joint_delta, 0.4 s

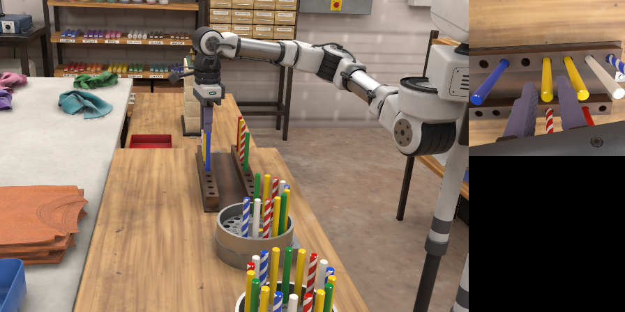R joints 60 101 -80 92 -79 99 5, 760 -119 132, 0 -1 -100, 48 -88 1, 22. Torso joints 576. Base. Camera 463 1104 555, 16 -91 -37, -98 -19 4

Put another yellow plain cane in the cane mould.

R500501501499502502500478 B500500500
